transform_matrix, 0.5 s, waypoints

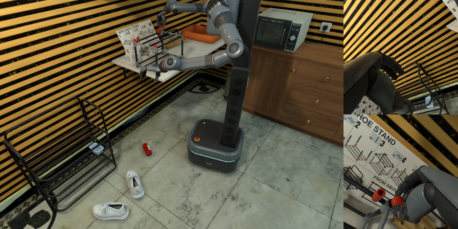R 621 -295 1057, 0 0 -100, 95 -30 0, 18, tips 17 30 123, 25 65 125, 6 63 125, -14 58 121. L 398 418 955, 40 -1 -92, -92 1 -40, 60, tips 17 -9 124, 27 -85 125, 6 -85 125, -16 -85 121. Base. Camera -220 1557 1642, 31 -74 -60, -93 -37 -2
right matrix: 0.300 0.954 -0.002 0.621 0.954 -0.300 0.003 -0.295 0.003 -0.003 -1.000 1.057; gripper: 0.018; thumb: 0.017 0.030 0.123; index: 0.025 0.065 0.125; middle: 0.006 0.063 0.125; ring: -0.014 0.058 0.121
left matrix: -0.010 -0.916 0.401 0.398 -1.000 0.006 -0.013 0.418 0.010 -0.401 -0.916 0.955; gripper: 0.060; thumb: 0.017 -0.009 0.124; index: 0.027 -0.085 0.125; middle: 0.006 -0.085 0.125; ring: -0.016 -0.085 0.121
base: 0.000 0.000 0.000

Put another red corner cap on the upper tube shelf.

right matrix: 0.299 0.954 -0.001 0.622 0.954 -0.299 0.004 -0.294 0.003 -0.002 -1.000 1.040; gripper: 0.003; thumb: 0.018 0.040 0.121; index: 0.024 0.058 0.123; middle: 0.006 0.060 0.123
left thumb: 0.017 -0.008 0.124; ring: -0.016 -0.086 0.121
